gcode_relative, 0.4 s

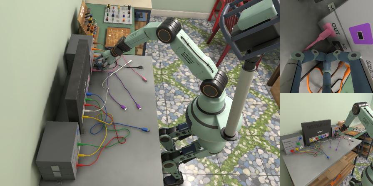R 604 -322 22, 65 -3 -76, 35 -87 33, 1, tips 0 -9 133, 6 3 130, -7 6 133. Base. Camera 481 931 1123, -9 -68 -73, -100 4 9

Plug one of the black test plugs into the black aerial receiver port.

G91 G1 X4.8 Y-2.3 Z0.1 A0.2 B-1.4 C0.0 S0.3
M100 (thumb) 0.0 1.1 -0.9
M100 (index) -1.1 -0.9 -1.0
M100 (middle) 2.0 -0.9 -0.9
